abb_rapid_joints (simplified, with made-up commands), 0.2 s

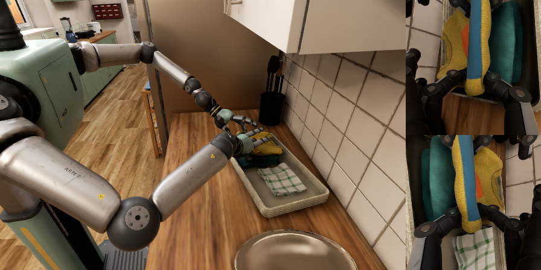R joints 53 29 -61 84 -33 -23 91, 723 1 995, 61 55 -57, 68 2 74, 5, tips 0 -14 144, 23 86 142, 0 8 145, -23 78 145. L joints 84 41 -112 90 -10 -9 118, 721 99 990, 61 -52 -59, -69 0 -72, 5, tips 0 13 144, 23 -78 145, 0 -9 145, -23 -78 145. Torso joints 822. Base. Camera 441 -658 1524, 12 83 -55, 98 -17 -4
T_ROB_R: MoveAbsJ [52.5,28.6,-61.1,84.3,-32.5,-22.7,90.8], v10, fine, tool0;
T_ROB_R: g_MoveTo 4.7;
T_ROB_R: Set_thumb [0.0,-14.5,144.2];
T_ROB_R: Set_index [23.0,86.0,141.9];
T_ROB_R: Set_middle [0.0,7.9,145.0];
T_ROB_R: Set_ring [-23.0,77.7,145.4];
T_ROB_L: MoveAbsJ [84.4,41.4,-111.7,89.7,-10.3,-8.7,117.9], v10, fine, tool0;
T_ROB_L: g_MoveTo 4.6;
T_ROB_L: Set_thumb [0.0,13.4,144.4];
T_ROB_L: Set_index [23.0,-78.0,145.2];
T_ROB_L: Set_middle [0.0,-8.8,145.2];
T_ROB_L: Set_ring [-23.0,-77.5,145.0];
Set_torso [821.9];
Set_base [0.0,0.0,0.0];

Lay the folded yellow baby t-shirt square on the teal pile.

T_ROB_R: MoveAbsJ [52.2,28.8,-61.1,84.7,-32.3,-22.9,90.7], v20, fine, tool0;
T_ROB_R: g_MoveTo 0.0;
T_ROB_R: Set_thumb [0.0,-7.2,141.4];
T_ROB_R: Set_index [23.0,86.6,141.6];
T_ROB_R: Set_middle [0.0,-1.0,141.5];
T_ROB_R: Set_ring [-23.0,77.6,145.5];
T_ROB_L: MoveAbsJ [84.0,41.9,-111.8,90.4,-9.6,-9.2,117.4], v20, fine, tool0;
T_ROB_L: g_MoveTo 0.0;
T_ROB_L: Set_thumb [0.0,5.6,141.4];
T_ROB_L: Set_index [23.0,-78.2,145.1];
T_ROB_L: Set_middle [0.0,0.4,141.0];
T_ROB_L: Set_ring [-23.0,-77.4,145.0];
